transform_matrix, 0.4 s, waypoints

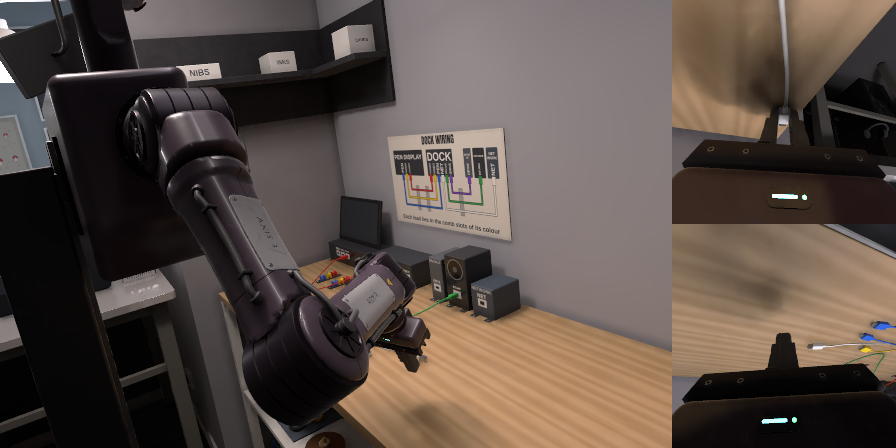R 413 -169 89, 42 13 -90, -30 95 0, 0. L 391 687 18, -9 52 -85, -99 -16 0, 15. Base. Camera -87 -779 554, 52 83 -22, 82 -55 -15
right matrix: -0.859 -0.297 0.417 0.413 -0.269 0.955 0.127 -0.169 -0.436 -0.004 -0.900 0.089; gripper: 0.000
left matrix: 0.134 -0.987 -0.086 0.391 -0.839 -0.160 0.519 0.687 -0.527 0.003 -0.850 0.018; gripper: 0.015
base: 0.000 0.000 0.000

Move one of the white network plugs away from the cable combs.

right matrix: -0.859 -0.297 0.418 0.412 -0.268 0.955 0.128 -0.169 -0.437 -0.002 -0.900 0.089
left matrix: 0.135 -0.987 -0.085 0.391 -0.838 -0.159 0.521 0.687 -0.528 0.001 -0.849 0.018; gripper: 0.026
